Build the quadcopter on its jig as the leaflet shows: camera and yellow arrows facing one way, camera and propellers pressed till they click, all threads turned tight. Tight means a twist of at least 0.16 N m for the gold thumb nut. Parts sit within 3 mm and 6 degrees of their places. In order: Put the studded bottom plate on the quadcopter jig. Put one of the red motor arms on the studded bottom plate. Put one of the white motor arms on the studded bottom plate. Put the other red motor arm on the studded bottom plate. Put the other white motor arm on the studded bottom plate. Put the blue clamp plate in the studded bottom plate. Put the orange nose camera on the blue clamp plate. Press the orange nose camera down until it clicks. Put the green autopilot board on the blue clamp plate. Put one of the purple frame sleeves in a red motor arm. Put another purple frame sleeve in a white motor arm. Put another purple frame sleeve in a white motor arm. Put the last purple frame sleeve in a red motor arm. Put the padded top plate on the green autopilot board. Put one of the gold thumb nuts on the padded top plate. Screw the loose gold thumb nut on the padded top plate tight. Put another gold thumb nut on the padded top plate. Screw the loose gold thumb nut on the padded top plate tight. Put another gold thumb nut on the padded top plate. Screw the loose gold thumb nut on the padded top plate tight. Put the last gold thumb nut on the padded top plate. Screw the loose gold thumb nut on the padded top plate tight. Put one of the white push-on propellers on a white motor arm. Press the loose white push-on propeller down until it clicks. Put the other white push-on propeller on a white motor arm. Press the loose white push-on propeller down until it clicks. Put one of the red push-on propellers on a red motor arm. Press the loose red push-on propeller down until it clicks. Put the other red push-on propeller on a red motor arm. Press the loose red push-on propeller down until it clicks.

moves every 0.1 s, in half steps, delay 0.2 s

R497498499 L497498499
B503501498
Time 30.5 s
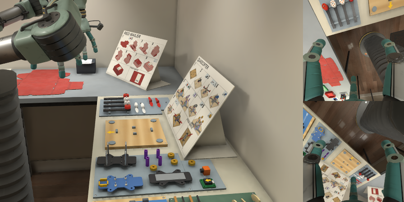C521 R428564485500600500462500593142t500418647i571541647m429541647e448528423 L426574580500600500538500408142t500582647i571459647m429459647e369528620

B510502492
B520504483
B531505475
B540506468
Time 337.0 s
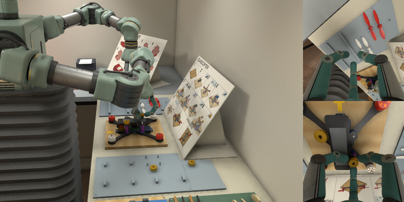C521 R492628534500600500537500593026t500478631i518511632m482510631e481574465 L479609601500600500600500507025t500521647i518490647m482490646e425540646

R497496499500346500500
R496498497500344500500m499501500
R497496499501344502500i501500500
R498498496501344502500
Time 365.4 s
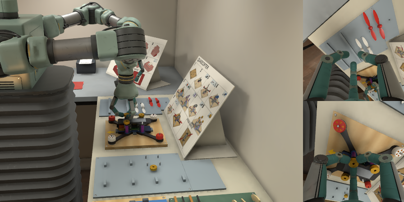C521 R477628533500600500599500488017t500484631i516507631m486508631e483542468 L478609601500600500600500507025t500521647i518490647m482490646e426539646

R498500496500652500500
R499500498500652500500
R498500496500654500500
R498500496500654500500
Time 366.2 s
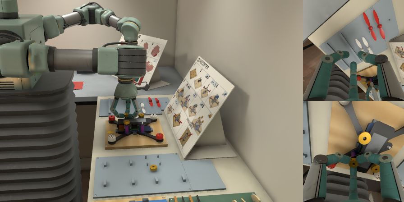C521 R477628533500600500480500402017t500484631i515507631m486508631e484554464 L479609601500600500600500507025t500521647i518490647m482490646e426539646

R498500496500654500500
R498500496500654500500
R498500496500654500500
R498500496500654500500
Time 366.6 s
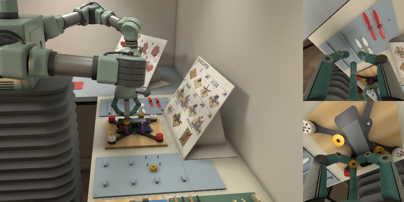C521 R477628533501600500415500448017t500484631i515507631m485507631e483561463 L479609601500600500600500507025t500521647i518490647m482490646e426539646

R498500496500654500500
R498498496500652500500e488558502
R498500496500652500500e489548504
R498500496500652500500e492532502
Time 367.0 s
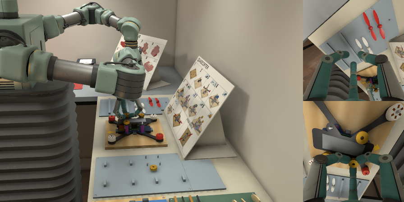C521 R477628533500600500404500527017t500484631i515507631m485507631e482569463 L479609601500600500600500507025t500521647i518490647m482490646e426539646

R498500496500654500500e495520503
R498498496500654500500
R498500496500646500500
R498498496500608500500
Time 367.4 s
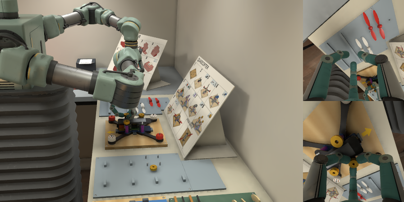C521 R477628533500600500454500589017t500484631i515507631m485507631e481574463 L479609601500600500600500507025t500521647i518490647m482490646e426539646

hold
R498498496500526500500
hold
hold
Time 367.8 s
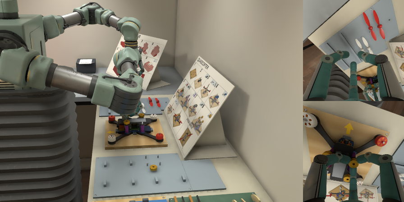C521 R477628533500600500518501598017t500484630i515507631m485508631e479579463 L479609601500600500600500507025t500521647i518490647m482490646e426539646

hold
Rt500504498i493497496m506496496
Rt500499500i499500500m501500500
Rt500498500i501500500m499501500
Rt500497500i502501500m498501500
Rt500497500i502501500m497501500
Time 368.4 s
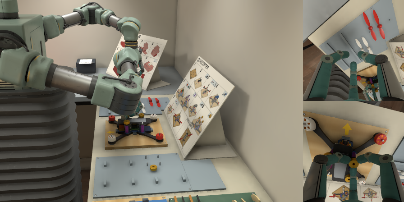C521 R477628533500600500522501598018t500483631i516508631m485508631e479579463 L479609601500600500600500507025t500521647i518490647m482490646e426539646

hold
Ri501501500
R497498499
R497496499502474499500t500499500
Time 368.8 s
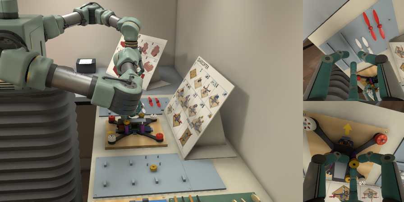C521 R477628532499600499521501598024t500480631i518509631m482509631e479579463 L479609601500600500600500507025t500521647i518490647m482490646e426539646

R497490499502430499500t500498501m499501501
R499488498502386499500i501501501
R499490498500358500500t500498501
R501494497500348500500t500498502i501501501m499501501
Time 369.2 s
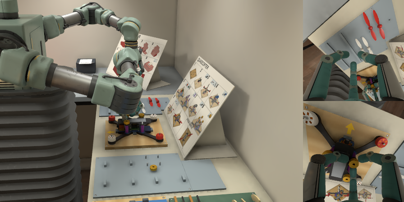C521 R477628533500600500503500600026t500479631i518510631m481510632e480578463 L479609601500600500600500507025t500521647i518490647m482490646e425539646

R499496498500344500500t500499501
R499496498500344500500
R496498497500344500500i501501500
R496498497500344500500
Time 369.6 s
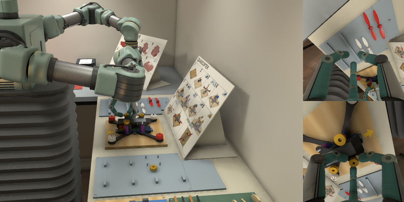C521 R477627533500600500430500571029t500477633i519511632m480511633e482569463 L479609601500600500600500507025t500521647i518490647m482490646e426539646

R496498497500344500500
R499496498500342500500
R499496498500342500500
R499498498501342502500e502460508
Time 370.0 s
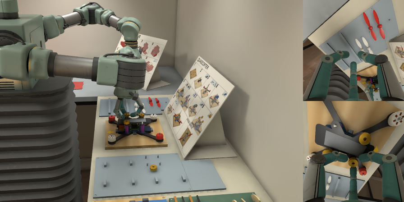C521 R477627533500600500400500496029t500477632i520511632m480511633e483561463 L479609601500600500600500507025t500521647i518490647m482490646e425539646

R499498498501344502500
R498498496500344500500
R498496496500344500500
R496496497500344500500
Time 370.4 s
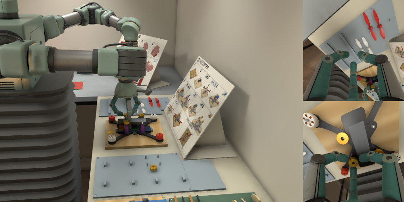C521 R477627533500600500437500422029t500477632i520511632m480511633e484554464 L479609601500600500600500507025t500521647i518490647m482490646e425539646

R499496498500344500500
R499498498500342500500
R499498498500342500500
R499498498500342500500
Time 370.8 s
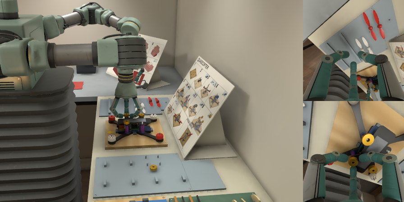C521 R477627533500600500516500401029t500477632i520511632m480511633e484547466 L479609601500600500600500507025t500521647i518490647m482490646e425539646

R496498497500344500500
R498496496500344500500
R496498497500344500500
R499496498500344500500
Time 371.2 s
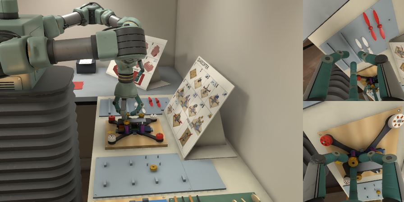C521 R477627533500600500584499446029t500477632i520511632m480511633e483541468 L479609601500600500600500507025t500521647i518490647m482490646e425539646

R499498498500342500500
R499496498500342500500
R498498496500342500500
R496498497500368500500
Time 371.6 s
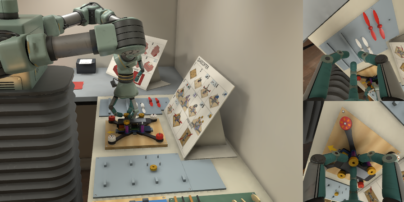C521 R477627533501600500596499527029t500477632i520511632m480511633e482537470 L479609601500600500600500507025t500521647i518490647m482490646e425539646

R496498497500414500500
hold
hold
hold
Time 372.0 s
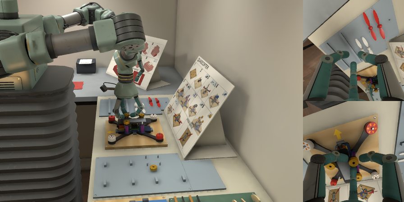C521 R477627533500600500559500581029t500477632i520511632m480511633e482533471 L479609601500600500600500507025t500521647i518490647m482490646e426539646

hold
Rt500504500i497498500m504498500
Rt500512500i490494500m511494500
hold
Rt500500499i499499499m502499498
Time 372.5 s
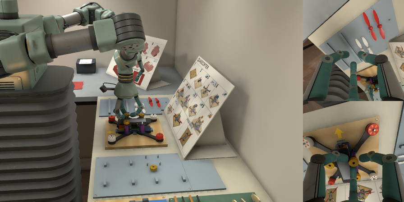C521 R477627533500600500556500583028t500478633i520511632m481511633e481533471 L479609601500600500600500507025t500521647i518490647m482490646e426539646

Rt500502495i494497494m506497493
R499500498t500507492i489494489m512493488
R499498498500506500500t500506496i491495493m510495493
R499496498500546500500t500505497m509495494
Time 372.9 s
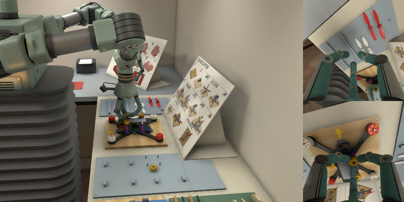C521 R477627533500600500556500583019t500483632i516509633m485509633e481533471 L479609601500600500600500507025t500521647i518490647m482490646e425539646

R499496498500592500500i492496495e505520493
R498498496500630500500
R499498498500648500500
R499498498502654499500
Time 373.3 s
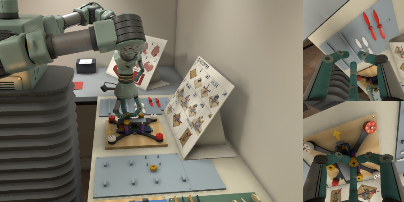C521 R477628533500600500570500571017t500483631i516508631m486508631e482534471 L479609601500600500600500507025t500521647i518490647m482490646e425539646

R499498498502656499500t500506497i490496494m510494494
R499496498502656499500t500507496i488495493m511494493
R498496496500658500500t500508495i487495491m512493491
R499498498500658500500
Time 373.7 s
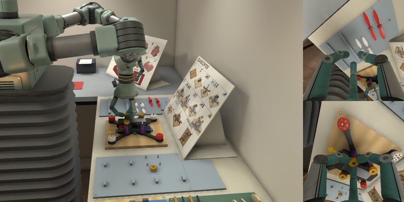C521 R477628533500600500600500499017t500483631i516508631m486508631e483538469 L479609601500600500600500507025t500521647i518490647m482490646e425539646

R499498498500658500500
R499498498500656500500e504542486
R498496496502656499500
R498496496502656499500
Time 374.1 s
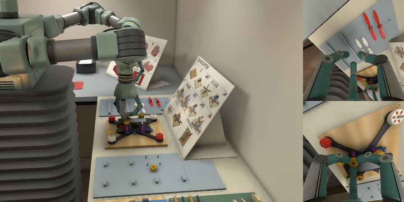C521 R477628533500600500566500425017t500484631i515508631m486507631e483543467 L479609601500600500600500507025t500521647i518490647m482490646e426539646

R498496496500656500500
R498496496500658500500
R498496496500658500500
R498496496500658500500
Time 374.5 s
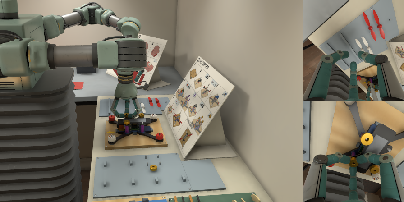C521 R477628533500600500488500401017t500483631i515508631m486507631e484549465 L479609601500600500600500507025t500521647i518490647m482490646e426539646

R498496496500656500500
R498496496500656500500
R498498496500656500500e495552496
R498498496500656500500
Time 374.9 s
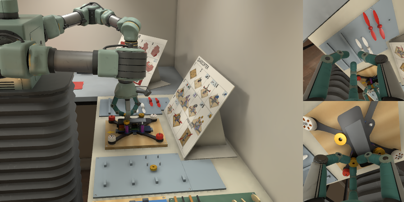C521 R477628533500600500418500443017t500484631i515508631m486507631e484556464 L479609601500600500600500507025t500521647i518490647m482490646e426539646

R498498496500656500500
R498496496500658500500
R498496496500658500500
R498496496502658499500
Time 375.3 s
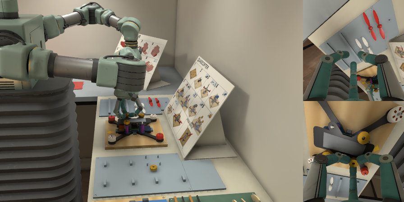C521 R477628533500600500403500522017t500484631i515508631m486507631e483563463 L479609601500600500600500507025t500521647i518490647m482490646e426539646

R498496496502656499500
R499496498500656500500
R499496498500648500500e484556509
R499496498500610500500
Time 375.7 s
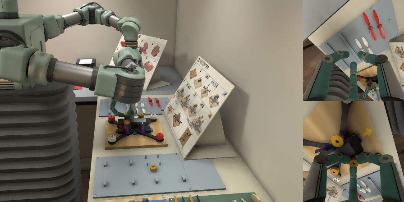C521 R477628533500600500452500588017t500484631i515508631m486507631e482571462 L479609601500600500600500507025t500521647i518490647m482490646e426539646

hold
R497496499500526500500t500504498i492496496m508496495
hold
hold
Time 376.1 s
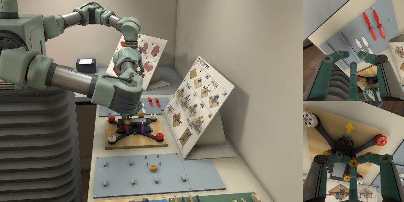C521 R477628533500600500516500599017t500484631i515508631m486508631e479579463 L479609601500600500600500507025t500521647i518490647m482490646e426539646

Rt500505497i492496495
Rt500502499i496498498m504498498
Rt500500499i499500500m501500500
R498498496t500499500i501501500m499501500
R498498496t500497500i502502500m498501500
Rt500496500i503502500m497502500
Rt500497500
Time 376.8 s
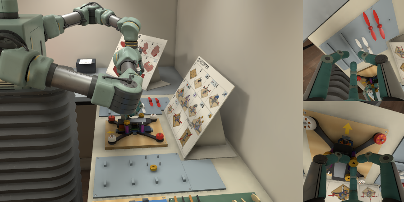C521 R477628533500600500520500598020t500482631i516508632m485508632e479579463 L479609601500600500600500507025t500521647i518490647m482490646e425539646

Rm498501500
Rt500499500i501501500m498501500
R499496498500474500500t500499501
R497494499500430500500t500499501m499501500
